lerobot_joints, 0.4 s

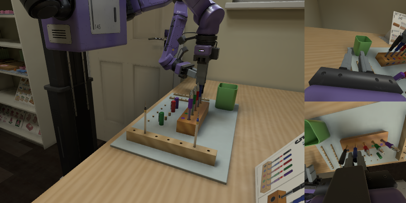R joints 125 -5 32 81 -13 -61 62, 531 -22 151, 0 0 -100, -4 -100 0, 15. L joints 113 23 4 125 -64 99 131, 496 208 110, 93 -31 -20, -32 -95 0, 24. Torso joints 764. Base. Camera 630 -701 333, -36 86 -37, 92 39 2
{"right_j1.pos": 125.2, "right_j2.pos": -5.4, "right_j3.pos": 32.3, "right_j4.pos": 80.5, "right_j5.pos": -13.3, "right_j6.pos": -60.8, "right_j7.pos": 61.9, "right_grip.pos": 16, "left_j1.pos": 112.9, "left_j2.pos": 22.9, "left_j3.pos": 4.1, "left_j4.pos": 125.3, "left_j5.pos": -63.7, "left_j6.pos": 98.6, "left_j7.pos": 131.3, "left_grip.pos": 25, "t1.pos": 763.7, "forward.pos": 0.0, "left.pos": 0.0, "turn_left.pos": 0.0}

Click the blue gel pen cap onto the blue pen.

{"right_j1.pos": 125.8, "right_j2.pos": -5.4, "right_j3.pos": 32.3, "right_j4.pos": 81.2, "right_j5.pos": -13.2, "right_j6.pos": -60.5, "right_j7.pos": 62.0, "right_grip.pos": 32, "left_j1.pos": 113.1, "left_j2.pos": 22.9, "left_j3.pos": 4.0, "left_j4.pos": 125.5, "left_j5.pos": -63.7, "left_j6.pos": 98.6, "left_j7.pos": 131.2, "left_grip.pos": 25, "t1.pos": 762.9, "forward.pos": 0.0, "left.pos": 0.0, "turn_left.pos": 0.0}
